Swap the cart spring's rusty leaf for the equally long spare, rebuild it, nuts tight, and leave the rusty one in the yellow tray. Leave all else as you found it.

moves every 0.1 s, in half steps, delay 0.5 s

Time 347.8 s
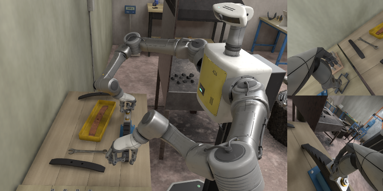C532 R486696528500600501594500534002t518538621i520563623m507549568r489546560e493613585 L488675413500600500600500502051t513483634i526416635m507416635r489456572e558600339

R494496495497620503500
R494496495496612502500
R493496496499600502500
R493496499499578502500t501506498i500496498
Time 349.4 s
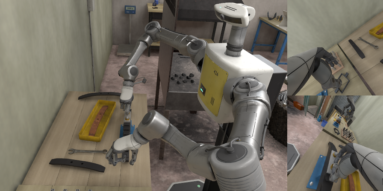C532 R487696528500600500481500402007t517535622i520566623m507549568r488546560e522604619 L488675413500600500600500502051t513483634i526416635m507416635r489456572e558600339

Rt500499501i499500501m500500507r500499506
Rm499501505r500500505
R501498498500480500500m499501504
R501498498500438500500e486552488
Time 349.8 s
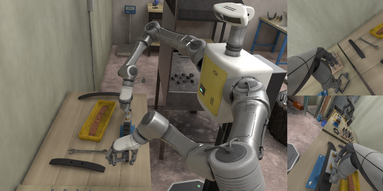C532 R486696528500600500481500402011t517532622i519570623m507548568r489546561e522604619 L488675413500600500600500502051t513483634i526416635m507416635r489456572e558600339

R503500497500404500500
R503498497500388500500m500500501
R501498496501380498500
R501496496501380498500
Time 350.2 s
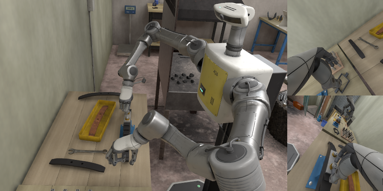C532 R486696528500600500481500402011t517531622i518570624m507547578r489543569e522604619 L488675413500600500600500502051t513483634i526416635m507416635r489456572e558600339

R504498495501380498500
R505498497503380500500
R504496498504380501500e428488406
R503496500504380501500
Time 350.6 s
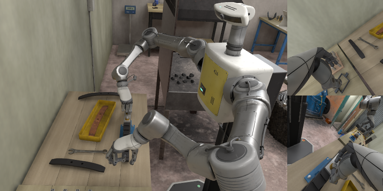C532 R486696527499600500541500409011t516531622i518570624m506547580r489543571e517614614 L488675413500600500600500502051t513483634i526416635m507416635r489456572e558600339

R503496500504380501500e449478418
R504498501503378500500
R504498501503378500500
R505498504503380503500
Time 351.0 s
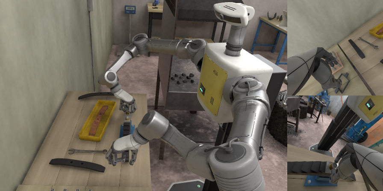C532 R486696527500600498597500474011t516531622i518570624m506547580r489543571e502618598 L488675413500600500600500502051t513483634i526416635m507416635r489456572e558600339

R503498503502380504500e480462456
R502498504503382503500
R502498504502380501500
R502498504502380501500
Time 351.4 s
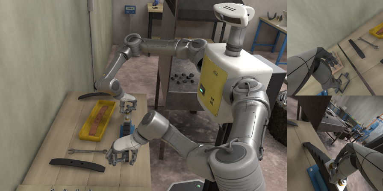C532 R487696526500600499580501560011t516531622i518570624m506547580r489543571e492614582 L488675413500600500600500502051t513483634i526416635m507416635r489456572e558600339

R502496504500380503500
R500496503499380502500e516444530
R500498503500382500500
R500498503500382500500e542452571
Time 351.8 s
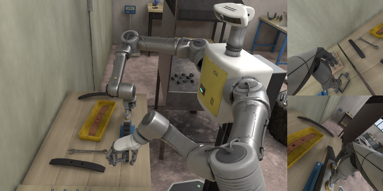C532 R487696527500600499504501600011t516531622i518570624m506547580r489543571e488606574 L488675413500600500600500502051t513483634i526416635m507416635r489456572e558600339

R500498503499380502500
R502496504497380500500
R503496503497382500500t500503500i500497500e579466598
R503498503497384500500t501505500i501495500e577488588
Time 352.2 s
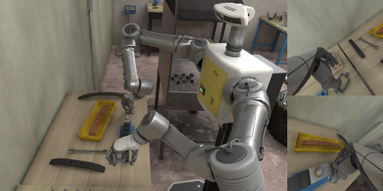C532 R487696527501600500425501566011t516531622i518570624m506547580r489543571e490596577 L488675413500600500600500502051t513483634i526416635m507416635r489456572e558600339

R500498503497396500500t501506500i501495500e550482552
R497494500494438500500t501506500i501494500e523488520
Rt501505500i500499499
Rt500503499i500497498
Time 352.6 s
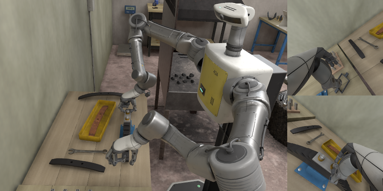C532 R486696528501600501401501483011t516531622i518570624m506547580r489543571e500585593 L488675413500600500600500502051t513483634i526416635m507416635r489456572e558600339

R503498500498510499500t501508497i501493496m500500498r500500498
R503498500500548500500t501512495i502489495m500500496r500500497
R503498500500588500500t501513495i502489495r500500497e498572514
R504498501500612500500t501513495m500500497r500500497
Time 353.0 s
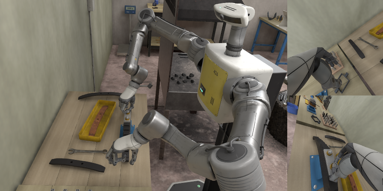C532 R486696528500600501436501424005t517536623i519567625m506547580r489543571e511582605 L488675413500600500600500502051t513483634i526416635m507416635r489456572e558600339

R504498498499620502500t501512495m500500497r500500497e440572447
R504498498500620503500t501512495m500500497r500500497e422564416
R503498497503622503500t501512496m500500497r500501497
R503498497503622500500t501512496m500500497r500501497
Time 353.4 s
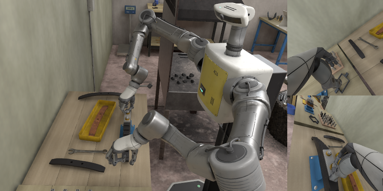C532 R486696528500600501426501433003t517537623i519565623m507547578r489544569e512586608 L488675413500600500600500502051t513483634i526416635m507416635r489456572e558600339

R504498498503620500500t501512496m500500497r500501497e450554411
R505498497503620500500t501513495m500500497r500501497e449506410
R504498495503620500500t501512495m500500497e453466408
R503496497503622500500t501512496m500501498r500501498e470474434
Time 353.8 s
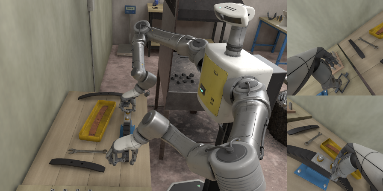C532 R487696528501600499401501511002t518538622i519565623m507547574r489544566e503601600 L488675413500600500600500502051t513483634i526416635m507416635r489456572e558600339

R503496497503622500500t501512496m500501498r500501499
R501496498501622498500t501511496i502488496m500501499
R501498498498618499500t501511495i502488495
R501498498500618500500t501511496e518530534
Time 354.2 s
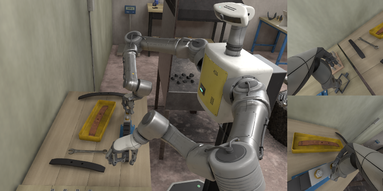C532 R487696527500600499446501584002t518538622i519565623m507547571r489545562e492610582 L488675413500600500600500502051t513483634i526416635m507416635r489456572e558600339

R501498498500618500500t501511496
R501498498499620502500t501511496
R501498498499618502500t501511495
R502498501497618500500t501511495
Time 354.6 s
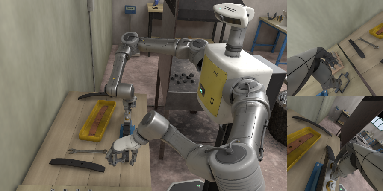C532 R487696527500600500533500594002t518539622i519566624m507548568r489546560e489610576 L488675413500600500600500502051t513483634i526416635m507416635r489456572e558600339

R502498501497618500500t501512495
R502498501499618502500t501512496
R503498500499618502500t501512496
R503498500499618502500t501512496
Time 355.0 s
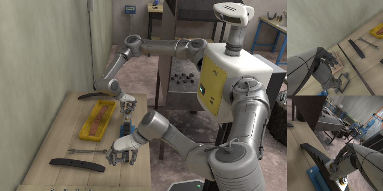C532 R486696527500600501594500534003t518538622i519566624m507548568r489546560e494616585 L488675413500600500600500502051t513483634i526416635m507416635r489456572e558600339

R502498501499616502500t501512495i501490496
R502498501499612502500t501513495
R503498500499604502500
R503496500497578503500t501506498i501495498
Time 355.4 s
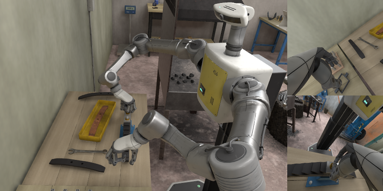C532 R486697527500600501586500449003t518538622i519565623m507548568r489546560e506618602 L488675413500600500600500502051t513483634i526416635m507416635r489456572e558600339

R501496498497536503500t500500501i501500500
Rt500499500
R503498497500500500500i500501500
Rt500500499
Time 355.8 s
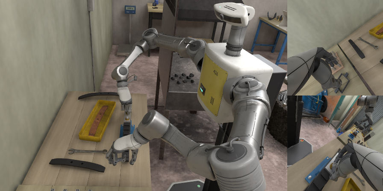C532 R486697528501600501516501401003t518538622i519565623m507548568r489546560e520613617 L488675413500600500600500502051t513483634i526416635m507416635r489456572e558600339

R503498500t500500499i499502499
Rt499496499i499505499m500500501
Rt499495499i499504500m500499506r500498505
Rr500499506
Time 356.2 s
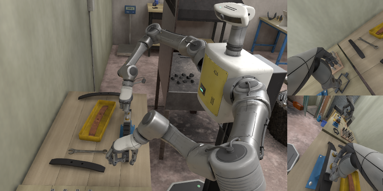C532 R486696528500600500480500402005t517536623i520566624m507548568r489546560e524607620 L488675413500600500600500502051t513483634i526416635m507416635r489456572e558600339

Rt500499500m500500506r500499506
Rm500500506r500499506
Rm500500506r500499505
Rr500499504
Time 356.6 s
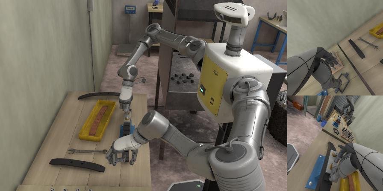C532 R486696528500600500480500402008t517534622i519568623m507548568r489546560e524607620 L488675413500600500600500502051t513483634i526416635m507416635r489456572e558600339

hold
hold
R501500498502454501500e492540493
R503500497502410501500
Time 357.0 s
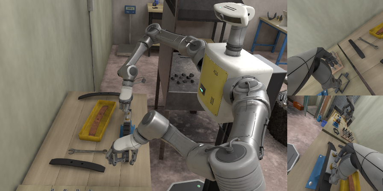C532 R486696528500600500481500402012t516531622i518571624m507547576r489544567e524607620 L488675413500600500600500502051t513483634i526416635m507416635r489456572e558600339

R503500497498388499500
R501498496500382497500
R501496496501380498500
R504496495502378501500
